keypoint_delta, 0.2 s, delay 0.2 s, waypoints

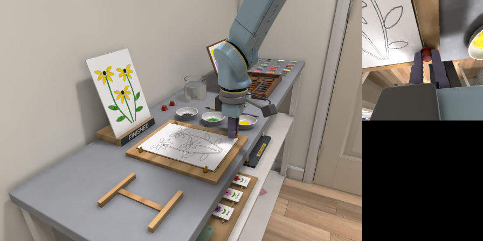R 115 324 585, 0 100 0, 49 0 87, 14. Camera 355, -2 44 90, 100 5 0

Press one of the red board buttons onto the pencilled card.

R501497498492500489505500515
